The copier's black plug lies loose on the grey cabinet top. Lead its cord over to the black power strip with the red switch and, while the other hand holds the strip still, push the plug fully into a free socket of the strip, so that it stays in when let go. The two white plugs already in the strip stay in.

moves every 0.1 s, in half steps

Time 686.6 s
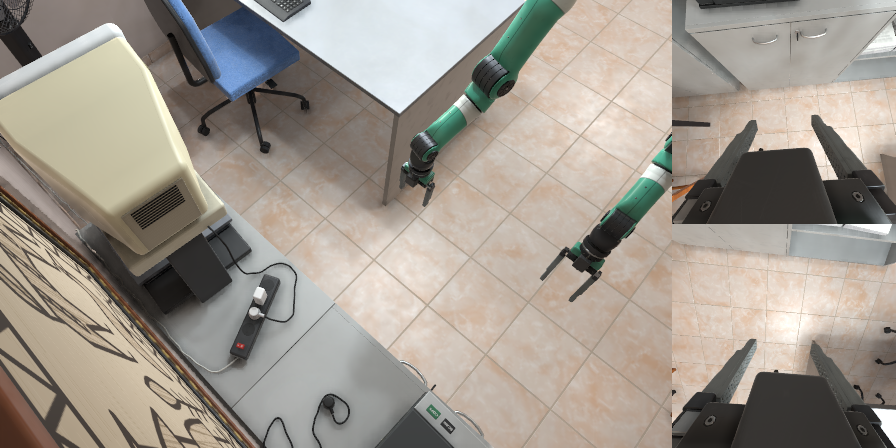C563 R550837439500600500428500569080e588732461 L644836363467588465427500569080e693737415

hold
B501498499
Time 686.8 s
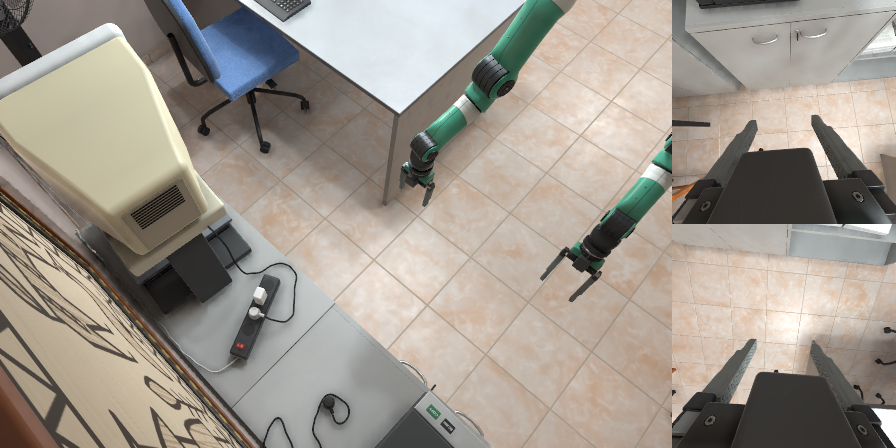C563 R550837439500600500428500569080e588732461 L644836363467588465427500569080e693737415

B504491495
B508482489
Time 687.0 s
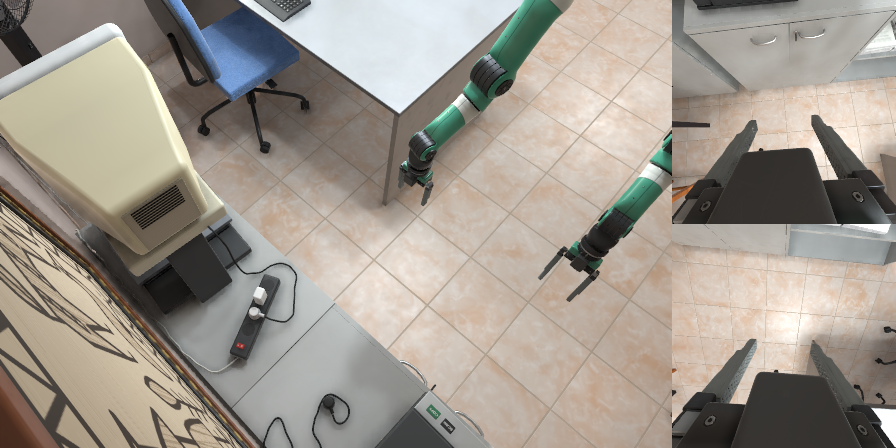C563 R548837441500600500428500570080e586732462 L641836363467588465428500570080e692737415

B512472484
B515463479
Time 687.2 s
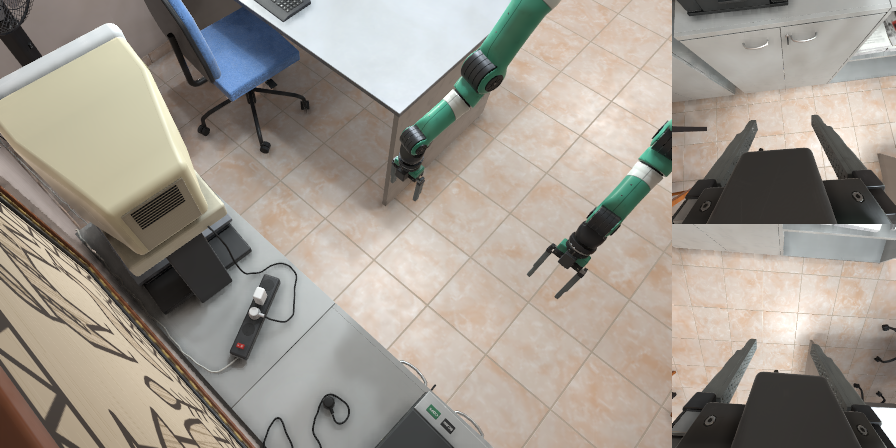C563 R541837446500600500430500571080e581732465 L632836366466588466430500571080e686737416

B518456475
B521449471
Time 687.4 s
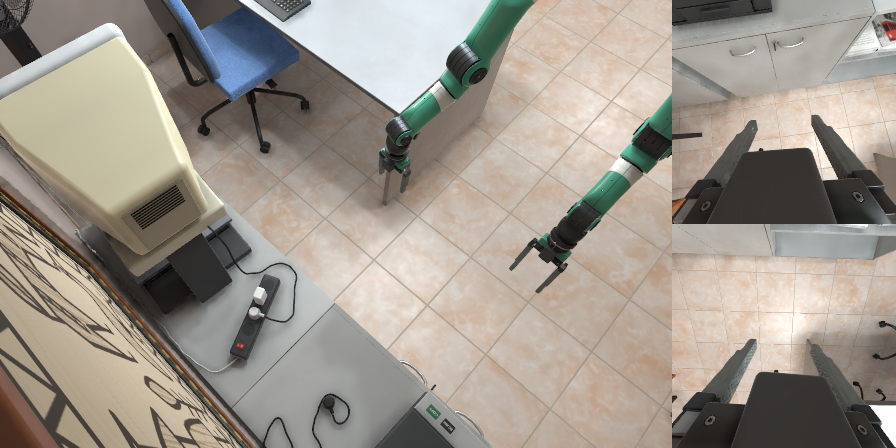C563 R532837454500600500433500574080e573732471 L619836371465588468433500574080e676737419

B523444468
B525439465
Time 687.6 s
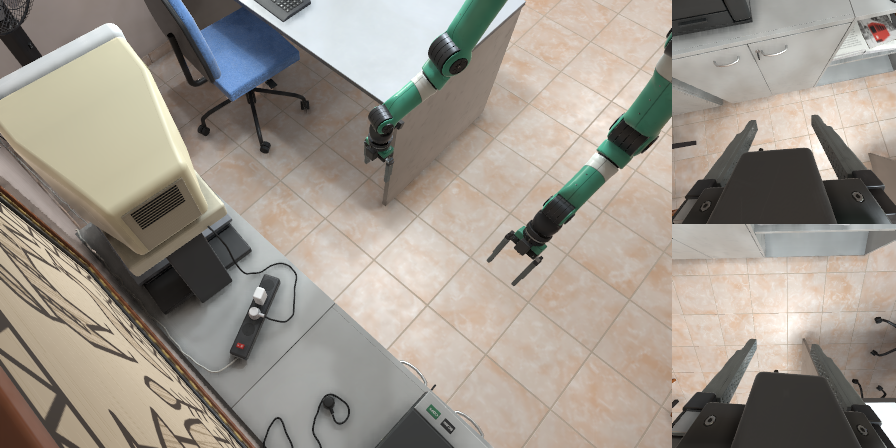C563 R520837464500600500437500577080e563732479 L603836377463588470436500577080e663737422

B526437463
B526435463
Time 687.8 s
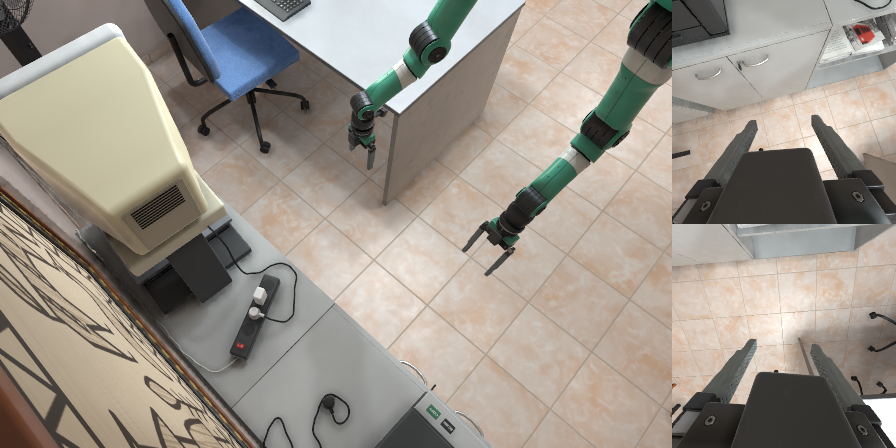C563 R507837477500600500441500581080e551732489 L586836385461588472441500581080e648737426

B526435463
B525436463
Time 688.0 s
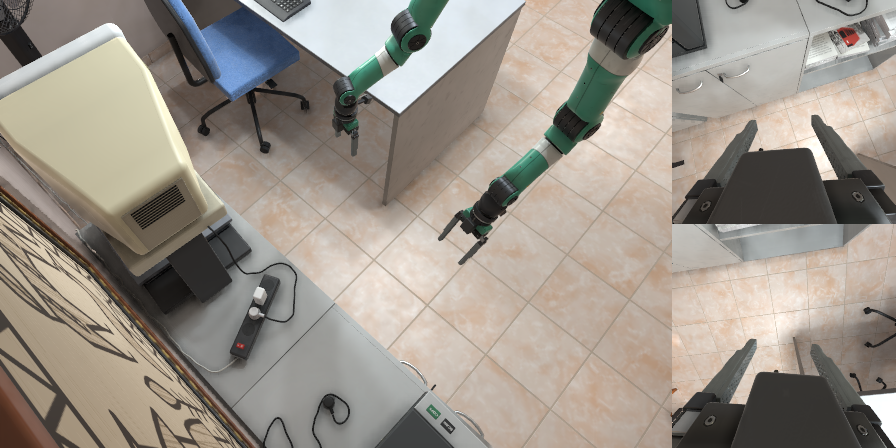C563 R496837490500600500445500584080e540732500 L569836394460588474445500584080e633737432

B525439465
B523444467
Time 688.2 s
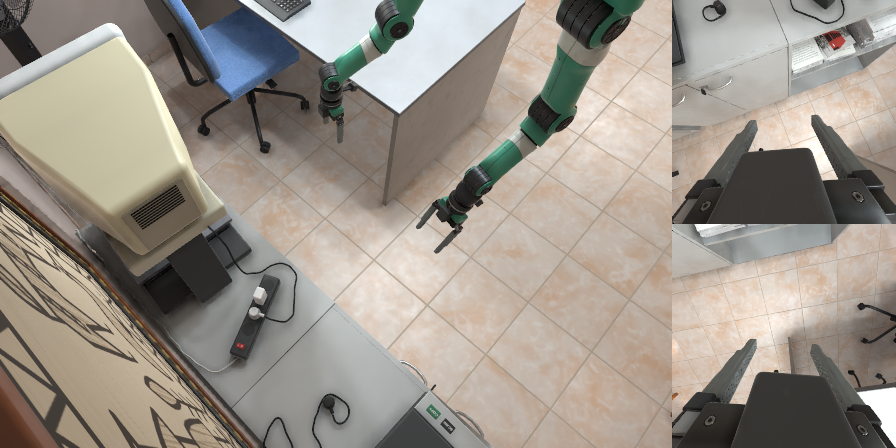C563 R488837500500600500449500586080e530732511 L557836401459588475449500586080e619737438

B521449470
B518455474
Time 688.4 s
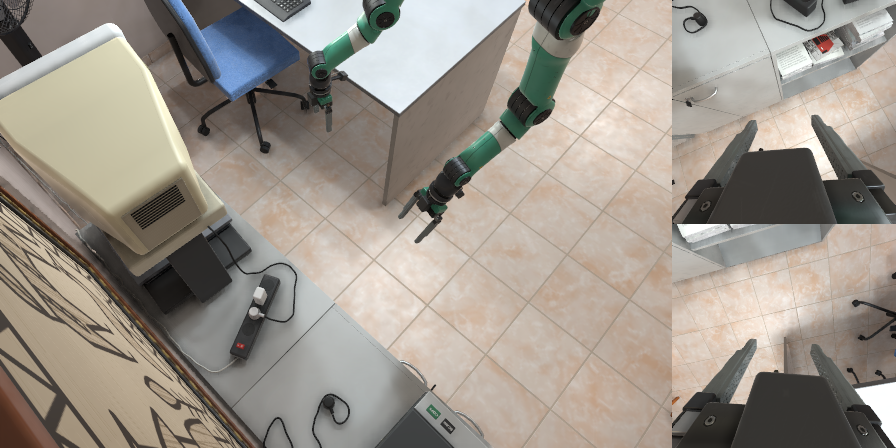C563 R479837511500600500453500588080e522732520 L544836409458588477453500588080e608737444

B516463479
B512471484
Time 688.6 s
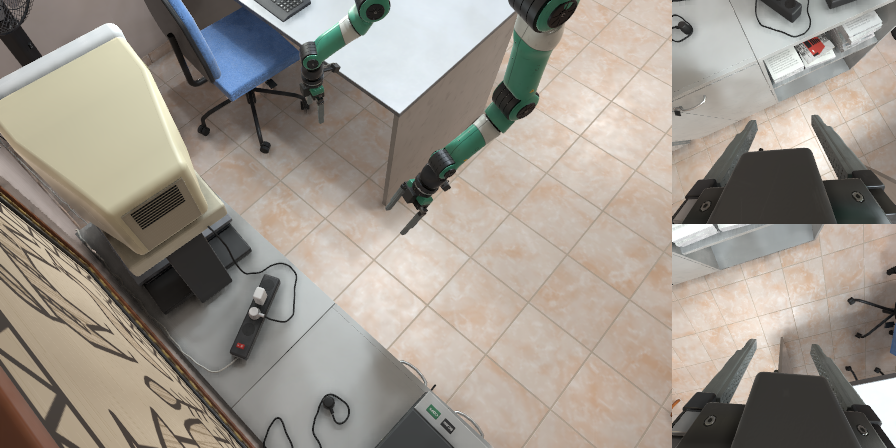C563 R472837522500600500456500590080e516732528 L533836417457588479456500590080e600737448

B509480488
B505489493
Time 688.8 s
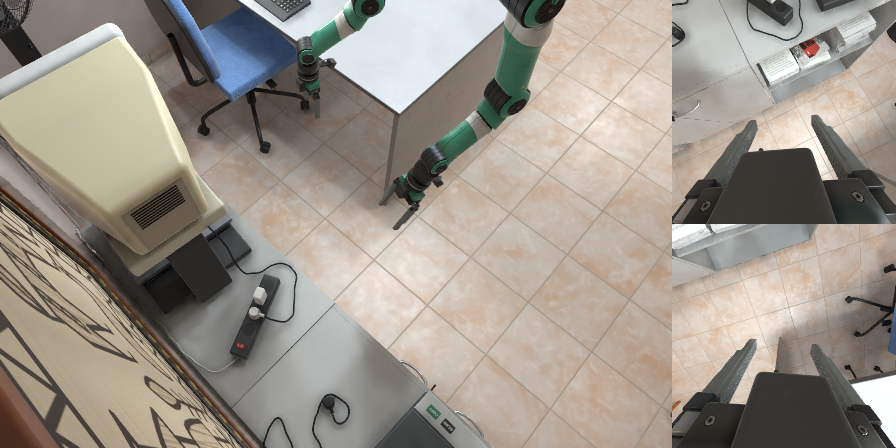C563 R470837526500600500458500591080e513732532 L529836421457588480458500591080e595737451

hold
hold
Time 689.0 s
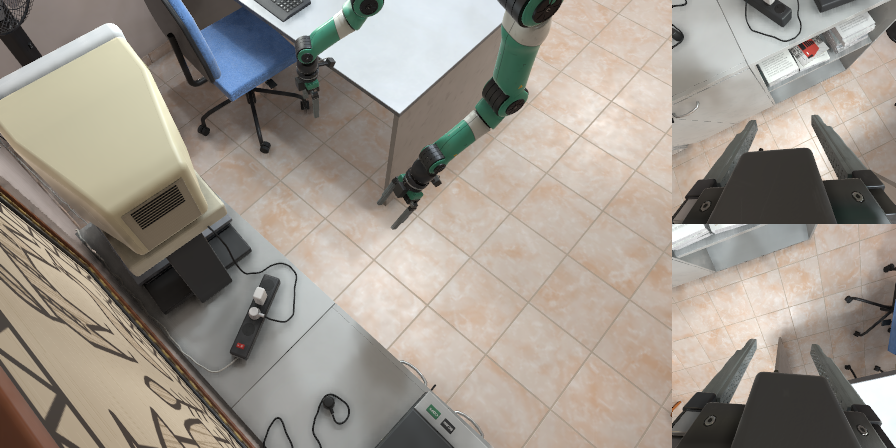C563 R470837526500600500458500591080e512732533 L529836421457588480458500591080e594737451

hold
hold
hold
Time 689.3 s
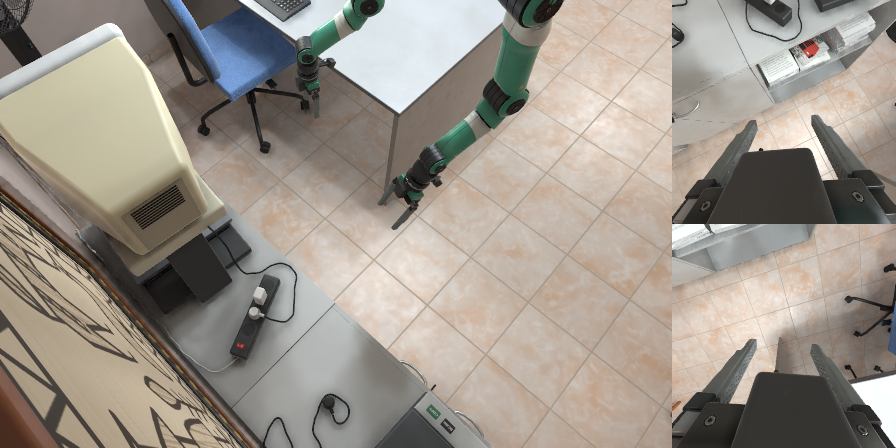C563 R470837526500600500458500591080e512732533 L529836421457588480458500591080e594737451

R553520486497494495500 L469484473497496503500
R606536472493490489500 L436468445495492509497
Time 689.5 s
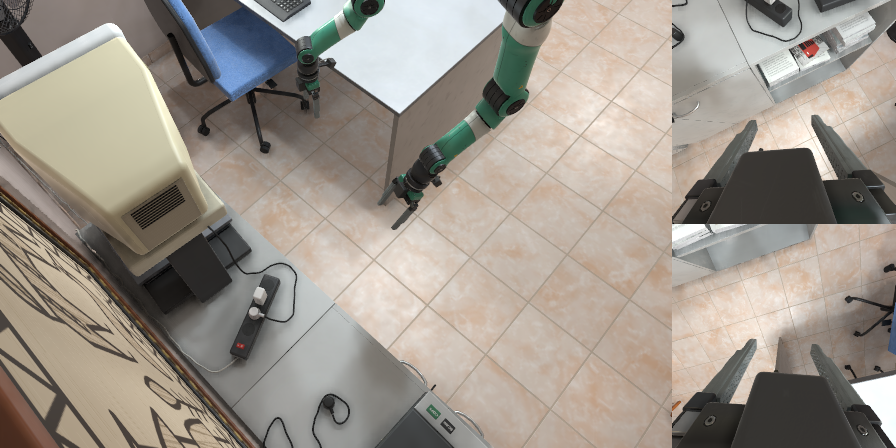C563 R471837526501600500457501590080e514733532 L528835420456587479457500590080e594738451

R647546463490484486500 L416454423494490511500
R646538460487482487500 L417452421494488511500
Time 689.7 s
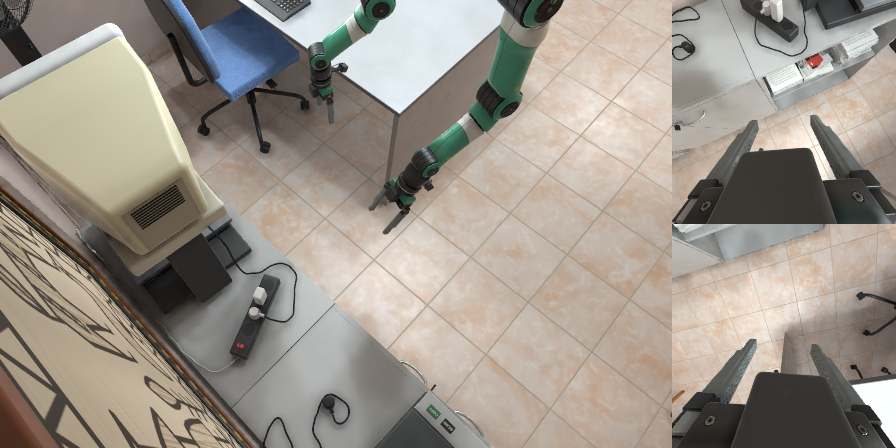C563 R485842522505600497453505588080e522736533 L520831413454585476454500589077e589738449

R625524449484480490500 L420448418492488510500
R594508432480478497500 L422444417492488512497
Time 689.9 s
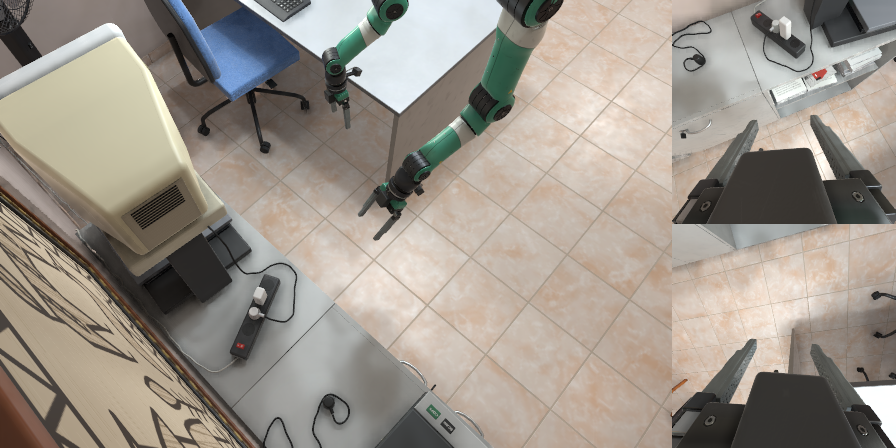C563 R498845518509599493448510585080e530737534 L512827406452583472451501587077e584738447

R539486410475476506500 L425440414490488511500
R491468394472476516500 L430438413490488511500
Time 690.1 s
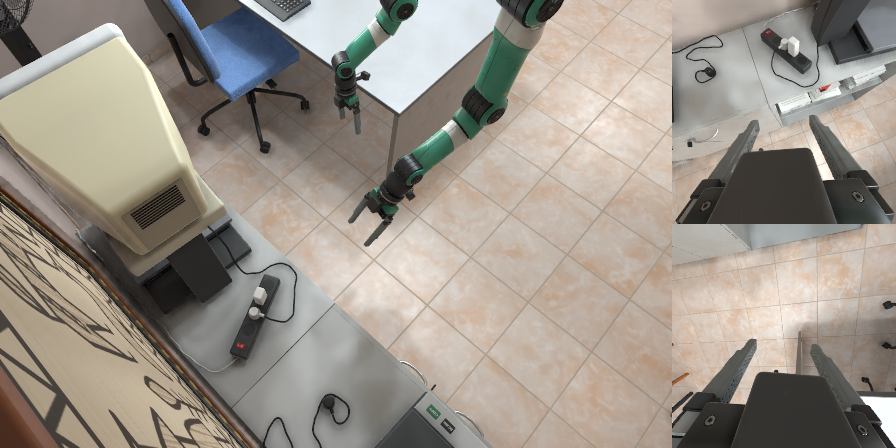C563 R503844511509599487442515580080e535738534 L505821398450581468448501585074e580738444

R444450382472480520500 L434436413492488510500
R418440380472484522500 L441432413492488510497
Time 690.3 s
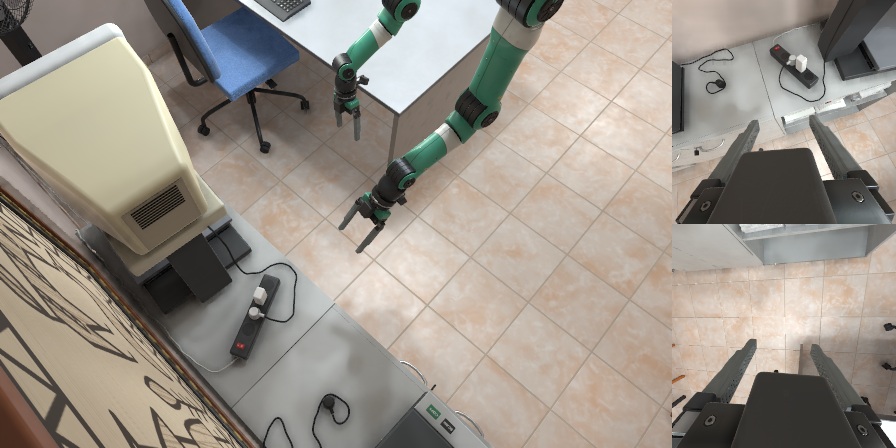C563 R499840500503598479435518574080e536738534 L499815390449578464444502583074e575738441

R403432381473488523500 L445430412491488509500
R399426386475488523500 L449426411491488509500
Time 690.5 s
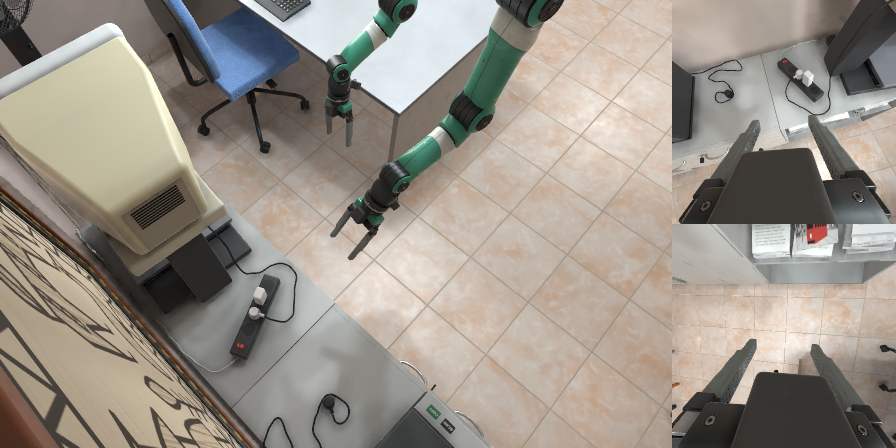C563 R493836492499596473432519570080e533738532 L495811384448576461442502581071e572737438

R405420388475490523500 L454426411491488509500
R408416389476490521500 L458422410490488511500
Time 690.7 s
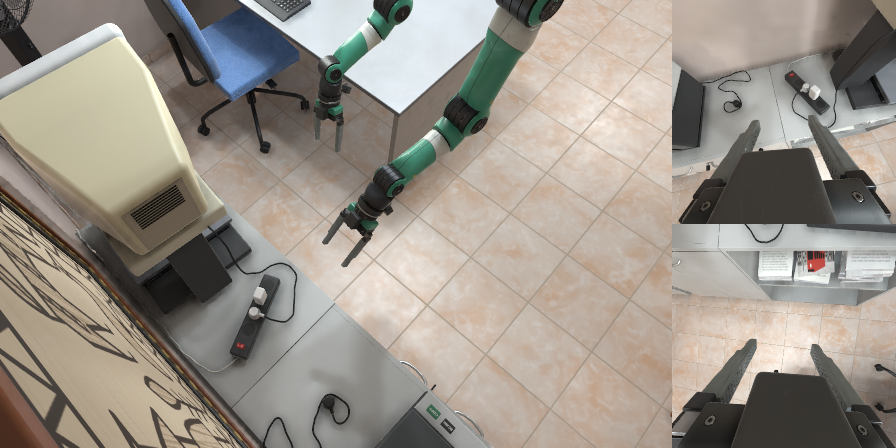C563 R482827479492593464427518566080e530737529 L489802374447573456438502579071e568736435

R414412391476492521500 L462420411491488509500
R418406392476492521500 L467418411491488509496
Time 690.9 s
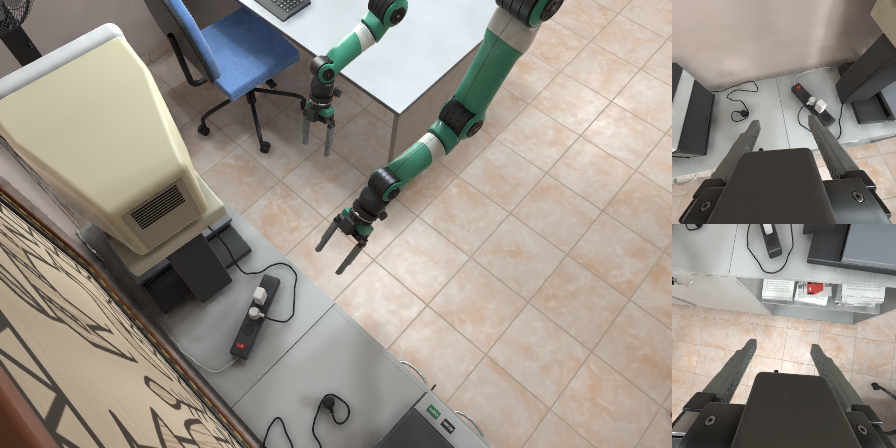C563 R473819469487590457424518562080e526736526 L486795365446570452435502576071e565734431

R424400394476492521500 L470414412491488509500
R427396396478492522500 L476414414491488509495
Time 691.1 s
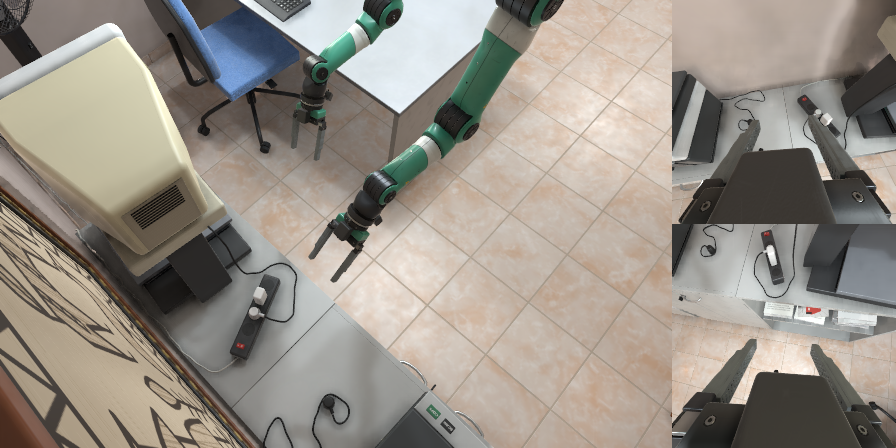C563 R468812462483586452422517560080e523735523 L483789359446567449433502574071e561732428

R433390397478492520500 L480412413491486509500
R438386401478492520500 L485410413491486509500
